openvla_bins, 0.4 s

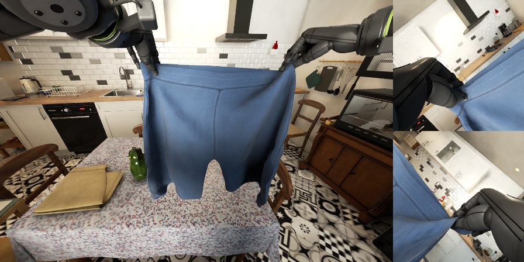R 221 -153 321, -30 39 87, -45 -86 23, 0, tips 12 38 105, 19 45 106, 2 43 107, -11 39 103, -23 40 91. L -97 -146 308, 13 45 88, -4 89 -45, 0, tips 13 -33 104, 18 -42 105, 3 -43 106, -11 -38 102, -23 -40 92. Base. Head -3 29. Camera 562, 0 -88 -48

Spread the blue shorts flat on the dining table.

128 128 128 128 128 128 0 128 128 128 128 128 128 128 128 128 128 128 128 128 128 128 128 128 128 128 128 128 0 128 128 128 128 128 128 128 128 128 128 128 128 128 128 128 128 128 128 128 128
